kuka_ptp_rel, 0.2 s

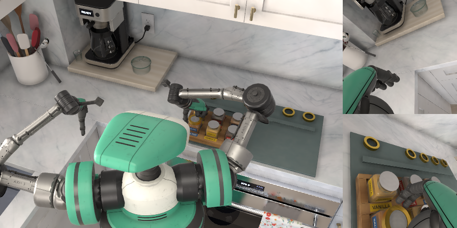R joints -48 140 56 112 83 -94 129, 483 -211 94, -1 1 -100, 43 -90 -1, 64, tips 15 7 125, 24 85 126, 6 87 125, -10 41 60, -22 40 54. L joints 111 78 -70 135 85 -92 57, 392 228 221, 0 0 -100, -100 0 0, 96, tips 15 12 123, 21 -106 124, 4 -106 125, -13 -107 122, -28 -104 102. Torso joints 251. Base. Camera -659 -8 1258, 71 -7 -70, -11 -99 -2

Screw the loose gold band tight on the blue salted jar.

R: PTP_REL {A1 1.85, A2 -4.32, A3 -1.21, A4 4.34, A5 -5.12, A6 6.44, A7 -11.23}
R: GRIP(55.7)
R: SET_thumb({thumb_x 0.8, thumb_y 3.5, thumb_z -0.7})
R: SET_index({index_x 0.0, index_y -3.6, index_z 0.0})
R: SET_middle({middle_x 0.0, middle_y -5.7, middle_z 0.0})
R: SET_ring({ring_x 0.0, ring_y 0.1, ring_z 3.7})
R: SET_little({little_x -0.1, little_y 0.1, little_z 2.9})
L: PTP_REL {A1 -0.14, A2 0.10, A3 -0.10, A4 -0.19, A5 -0.09, A6 0.19, A7 -0.24}
